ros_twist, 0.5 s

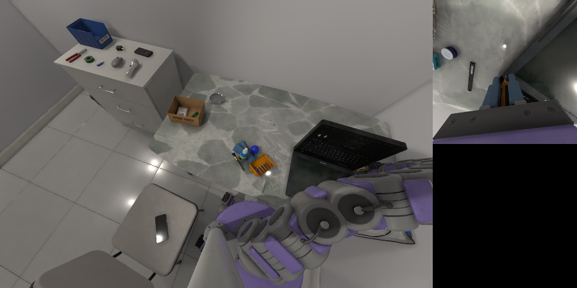R 603 -352 58, 26 5 -97, -83 53 -19, 19. Base. Camera 25 173 796, 38 24 -89, 54 -84 0

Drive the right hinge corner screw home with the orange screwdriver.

twist: {linear: {x: 0.000, y: 0.008, z: -0.008}, angular: {x: 0.21, y: 0.13, z: -0.96}}
gripper: {position: 0.000}
cmd_vel: {linear: {x: 0.000, y: 0.000}, angular: {z: 0.000}}
